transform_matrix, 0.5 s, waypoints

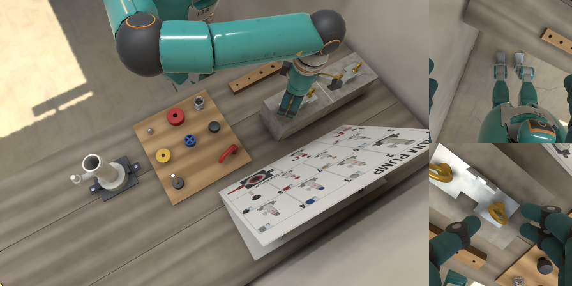R 540 -186 975, 0 0 -100, 30 -95 0, 40, tips 0 -29 145, 12 28 146, -12 27 147. L 424 117 1176, 0 0 -100, 0 -100 0, 126, tips 0 75 145, 12 -74 147, -12 -74 147. Camera 601 -567 1568, -23 28 -93, 80 60 -1
right matrix: 0.955 0.298 -0.001 0.540 0.298 -0.955 0.005 -0.186 0.000 -0.005 -1.000 0.975; gripper: 0.040; thumb: 0.000 -0.029 0.145; index: 0.012 0.028 0.146; middle: -0.012 0.027 0.147
left matrix: 1.000 0.000 0.000 0.424 0.000 -1.000 0.000 0.117 0.000 0.000 -1.000 1.176; gripper: 0.126; thumb: 0.000 0.075 0.145; index: 0.012 -0.074 0.147; middle: -0.012 -0.074 0.147

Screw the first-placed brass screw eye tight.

right matrix: 0.903 0.430 -0.001 0.533 0.430 -0.903 0.005 -0.188 0.001 -0.005 -1.000 1.038; middle: -0.012 0.028 0.147
